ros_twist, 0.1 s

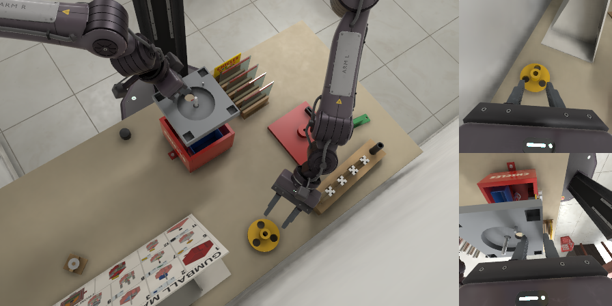R 353 28 1033, -19 41 -89, -91 -42 0, 30. L 684 223 873, 46 -48 -75, -72 -69 0, 44. Base. Camera 816 9 1783, -34 13 -93, 18 98 7

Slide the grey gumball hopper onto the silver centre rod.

right_twist: {linear: {x: 0.002, y: -0.001, z: -0.142}, angular: {x: 0.00, y: 0.00, z: 0.00}}
right_gripper: {position: 0.001}
left_twist: {linear: {x: 0.000, y: 0.000, z: 0.000}, angular: {x: 0.00, y: 0.00, z: 0.00}}
left_gripper: {position: 0.044}
cmd_vel: {linear: {x: 0.000, y: 0.000}, angular: {z: 0.00}}
